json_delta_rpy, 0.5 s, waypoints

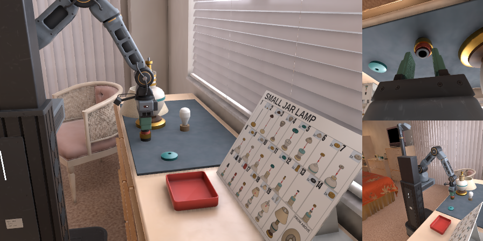R 74 -414 73, 0 0 -100, 100 5 0, 39. Base. Camera -1107 -350 498, 93 -16 -33, -17 -99 0

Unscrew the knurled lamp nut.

{"arm": {"position": {"x": 21.5, "y": 0.8, "z": 107.7}, "rotation": {"roll": -0.2, "pitch": 0.0, "yaw": -37.7}}}
